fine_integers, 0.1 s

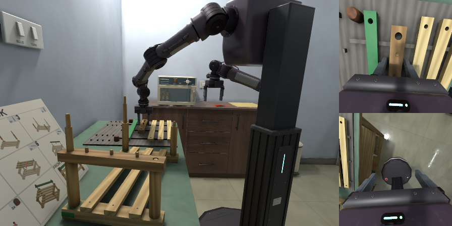R 376 -14 209, 0 0 -100, 0 -100 0, 110. L 532 404 38, 11 -4 -99, -35 -94 0, 49. Base. Camera -670 709 367, 91 -37 -21, -37 -93 3
37567,-1352,20925,31397,-1,-30,11000,53166,40364,3753,30637,-5505,1739,4931,0,0,0

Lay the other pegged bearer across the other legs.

37530,-1342,20927,31399,0,-23,11000,53440,40270,3068,30662,-5504,1789,4931,-5,-1,0
